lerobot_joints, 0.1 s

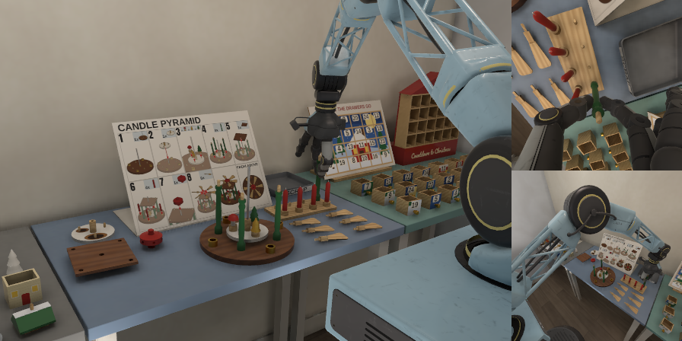R joints 18 50 -10 77 10 50 -8, 813 -330 113, 6 -2 -100, 92 -38 6, 7, tips 0 -17 175, 30 119 162, 0 13 178, -30 118 163. Torso joints 454. Camera -199 604 534, 78 -54 -30, -56 -83 3
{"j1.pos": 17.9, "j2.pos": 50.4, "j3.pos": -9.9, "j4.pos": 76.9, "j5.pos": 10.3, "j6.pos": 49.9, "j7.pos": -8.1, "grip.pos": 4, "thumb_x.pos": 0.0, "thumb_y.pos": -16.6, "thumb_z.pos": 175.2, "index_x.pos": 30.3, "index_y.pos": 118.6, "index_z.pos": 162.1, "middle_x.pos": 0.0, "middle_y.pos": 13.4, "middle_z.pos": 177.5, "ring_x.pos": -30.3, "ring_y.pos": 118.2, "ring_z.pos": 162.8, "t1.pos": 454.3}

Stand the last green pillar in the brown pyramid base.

{"j1.pos": 17.4, "j2.pos": 48.6, "j3.pos": -10.5, "j4.pos": 76.7, "j5.pos": 10.3, "j6.pos": 51.9, "j7.pos": -8.0, "grip.pos": 0, "thumb_x.pos": 0.0, "thumb_y.pos": -3.8, "thumb_z.pos": 170.4, "index_x.pos": 30.3, "index_y.pos": 110.5, "index_z.pos": 168.2, "middle_x.pos": 0.0, "middle_y.pos": -5.7, "middle_z.pos": 168.7, "ring_x.pos": -30.3, "ring_y.pos": 109.9, "ring_z.pos": 168.5, "t1.pos": 453.9}
